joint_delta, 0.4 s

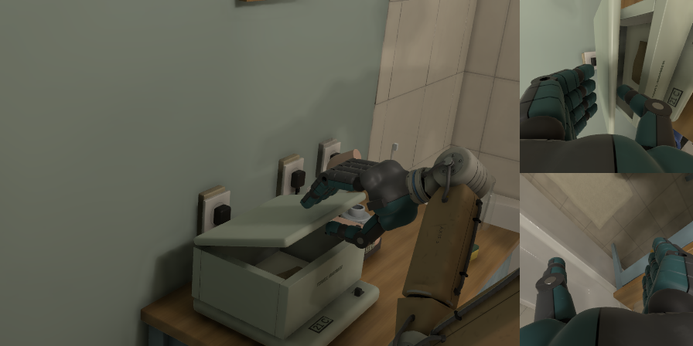R joints 57 16 62 18 -116 -80, 661 -242 891, -1 0 -100, 0 100 0, 156, tips 0 -96 181, 43 93 184, 14 93 184, -14 93 184, -43 93 184. L joints 16 31 130 -14 -104 45, 534 463 1004, 61 61 -51, -36 -36 -86, 40, tips 0 35 181, 43 -31 183, 14 -31 183, -14 -31 183, -43 -31 183. Torso joints 464. Camera -551 811 1500, 92 -18 -36, -16 -98 7

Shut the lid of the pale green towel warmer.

R500500500500501500500 L450428497435560476499t500500500i500500500m500500500r500500500l500500500
